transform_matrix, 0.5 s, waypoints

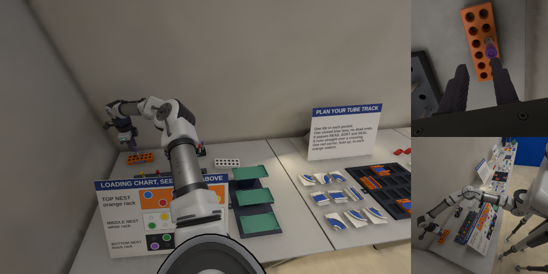R 738 431 921, -1 1 -100, 96 28 -1, 28. Base. Camera 253 8 1466, 74 7 -67, 9 -100 0
matrix: -0.283 0.959 -0.013 0.738 0.959 0.284 0.015 0.431 0.018 -0.009 -1.000 0.921; gripper: 0.028
base: 0.000 0.000 0.000

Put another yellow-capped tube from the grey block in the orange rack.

matrix: -0.413 0.910 -0.014 0.610 0.910 0.413 0.014 0.345 0.019 -0.007 -1.000 0.908
